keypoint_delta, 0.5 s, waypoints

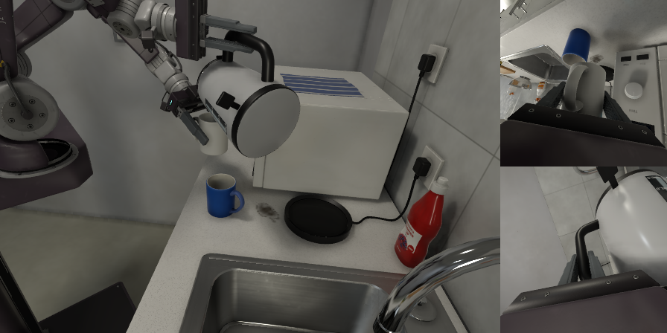R 1 65 605, 97 9 -24, -6 99 10, 23. L -72 314 698, 64 56 -52, 63 0 78, 78. Camera 1421, 3 50 86, 100 -6 0

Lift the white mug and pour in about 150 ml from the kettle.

R498499500499518503502473498 L499499500494499492506500508
